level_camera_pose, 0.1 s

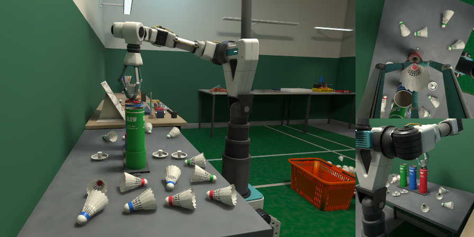R -215 116 1084, -7 99 11, 100 7 3, 22, tips 0 -17 199, 15 9 199, -16 10 198. Base. Camera 374, 0 20 98, 100 -2 0
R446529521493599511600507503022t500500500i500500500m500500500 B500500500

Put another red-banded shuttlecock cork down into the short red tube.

R446529521495600508600505503008t500503499i496498499m503497500
